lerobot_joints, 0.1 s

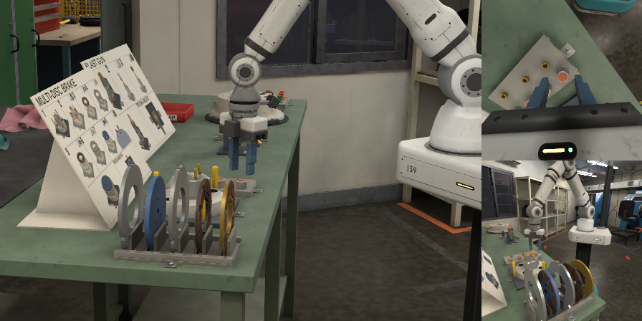R joints 33 36 111 0 32 -43, 480 -270 63, 1 -1 -100, -19 98 -1, 42. Torso joints 585. Base. Camera 1468 1197 545, -54 -80 -25, -83 55 2
{"j1.pos": 32.7, "j2.pos": 35.9, "j3.pos": 111.4, "j4.pos": -0.5, "j5.pos": 32.1, "j6.pos": -43.0, "grip.pos": 39, "t1.pos": 585.2, "forward.pos": 0.0, "left.pos": 0.0, "turn_left.pos": 0.0}

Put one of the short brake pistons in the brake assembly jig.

{"j1.pos": 32.4, "j2.pos": 37.2, "j3.pos": 111.2, "j4.pos": -0.3, "j5.pos": 30.9, "j6.pos": -54.2, "grip.pos": 39, "t1.pos": 585.2, "forward.pos": 0.1, "left.pos": 0.0, "turn_left.pos": 0.0}
